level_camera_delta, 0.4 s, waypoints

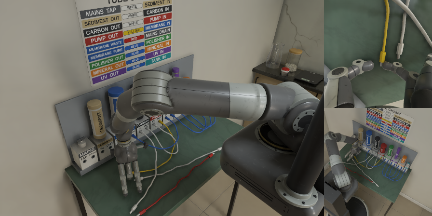R -158 848 752, 2 100 -3, 27 -3 -96, 21, tips 0 -23 157, 30 125 157, 0 21 160, -30 125 157. Base. Camera 1715, 0 55 84, 100 0 0

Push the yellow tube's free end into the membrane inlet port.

R538492504496500499501t500499501i500500500m500499500r500500500 B500500500
